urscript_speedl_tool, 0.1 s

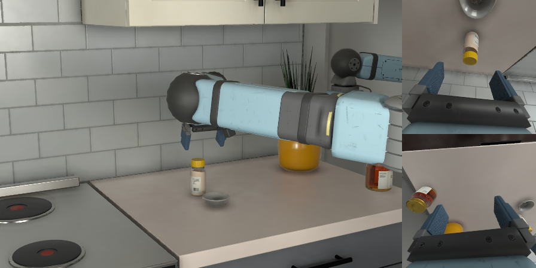R 371 309 1518, 0 100 0, -82 0 -57, 94. L 4 353 1588, -16 92 36, -92 0 -39, 94. Camera 514, 0 21 98, 100 0 0

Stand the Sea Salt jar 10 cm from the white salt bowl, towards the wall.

speedl(in_tool([0.000, 0.002, 0.000, 0.00, 0.00, 0.00]), a=5) # right
rq_move(0) # right
speedl(in_tool([0.023, -0.004, -0.016, 0.00, 0.00, 0.00]), a=5) # left
rq_move(1) # left
